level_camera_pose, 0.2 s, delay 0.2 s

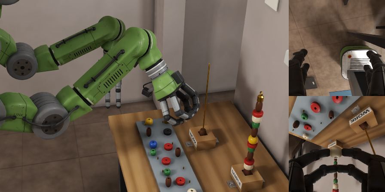R 129 696 966, 57 76 -32, 49 0 87, 18, tips 18 -18 131, 18 16 131, -18 6 127, -18 -6 127. L -108 839 1318, 0 100 0, 3 0 -100, 126, tips 18 74 147, 18 -74 147, -18 -74 147, -18 74 147. Base. Camera 843, 0 54 84, 100 0 0
R532674491557576468549500587018t500500500i500500500m500500500r500500500 L473710580500600500503500400126t500500500i500500500m500500500r500500500 B500500500

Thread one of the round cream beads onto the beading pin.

R532657501562576481528500596003t500506497i500489495m500499499r500501499
